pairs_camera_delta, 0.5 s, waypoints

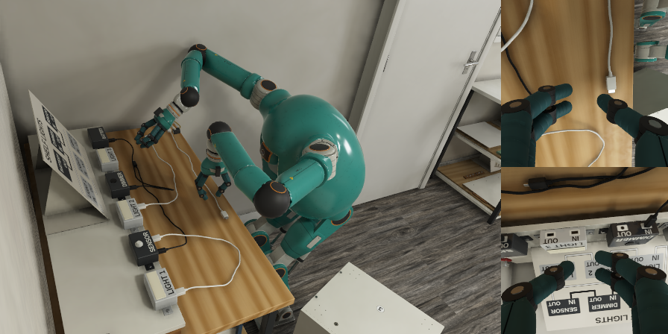R -395 -97 1499, -75 66 -3, 48 51 -71, 24, tips 0 -21 146, 12 20 147, -12 20 147. L -129 87 1385, -15 80 58, 95 -5 32, 29, tips 0 24 145, 12 -22 147, -12 -22 147. Base. Camera 985, 13 -81 -57

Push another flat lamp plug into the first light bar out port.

R: position x=+0 y=+0 z=+0 grip=+1 thumb thumb_x=+0 thumb_y=+0 thumb_z=+0 index index_x=+0 index_y=+0 index_z=+0 middle middle_x=+0 middle_y=+0 middle_z=+0 | L: position x=+42 y=+32 z=+34 rotation rx=+1.4 ry=-8.2 rz=-6.8 grip=+1 thumb thumb_x=+0 thumb_y=+1 thumb_z=+0 index index_x=+0 index_y=+0 index_z=+0 middle middle_x=+0 middle_y=+0 middle_z=+0 | base forward=+0 left=+0 turn_left=+0.0
